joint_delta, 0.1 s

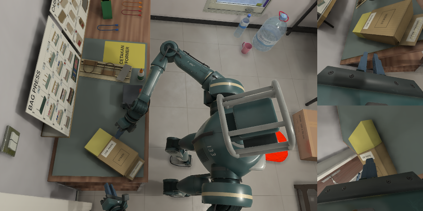R joints 88 39 -105 110 -122 39 -47, 501 -37 111, 44 50 -75, -57 -49 -66, 0. L joints 36 61 -51 99 110 -37 71, 507 202 79, 42 -74 -52, -73 7 -68, 16. Torso joints 385. Base. Camera 409 281 1259, -8 -40 -91, -99 -8 12

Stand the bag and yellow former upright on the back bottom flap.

R517503484480554491430500 L543449500436482432413495 B500500500
